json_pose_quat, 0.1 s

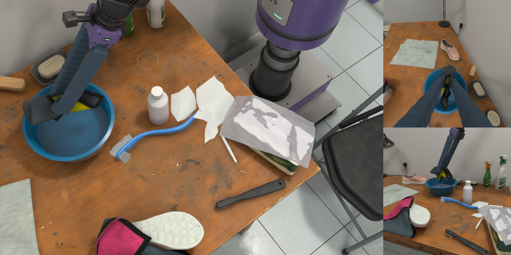R 876 -13 192, 47 -18 -86, -34 -94 0, 10. Camera 950 594 1153, -28 -33 -90, -81 59 3
{"arm": {"position": [0.876, -0.013, 0.192], "rotation": [0.047, 0.951, -0.167, 0.257], "gripper": 0.010}}

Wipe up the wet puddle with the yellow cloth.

{"arm": {"rotation": [0.048, 0.951, -0.168, 0.257], "gripper": 0.005}}
